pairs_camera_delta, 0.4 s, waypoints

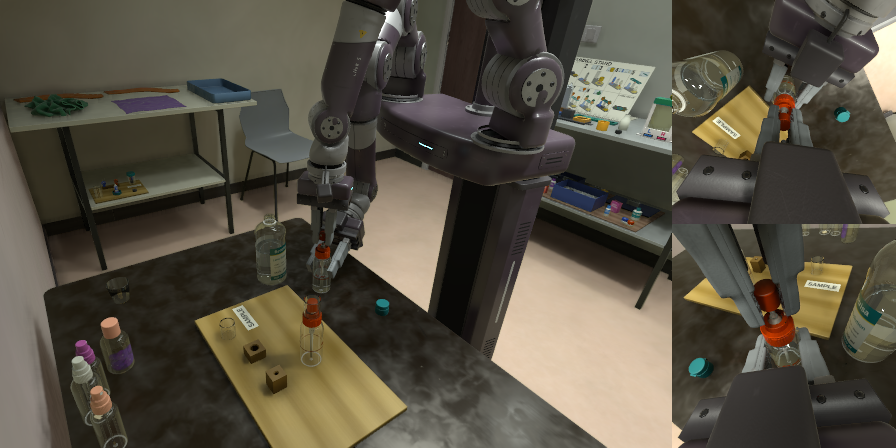R -29 87 840, -39 76 -52, -91 -23 33, 36. L -25 23 805, -6 88 48, 98 14 -15, 14. Base. Camera 537, 4 -88 -48

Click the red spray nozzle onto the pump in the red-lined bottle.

R: position x=+0 y=+1 z=+0 rotation rx=+0.2 ry=+0.0 rz=+0.0 grip=-7 | L: position x=+0 y=+10 z=+6 rotation rx=+0.0 ry=+0.0 rz=+0.0 grip=-14 | base forward=+0 left=+0 turn_left=+0.0
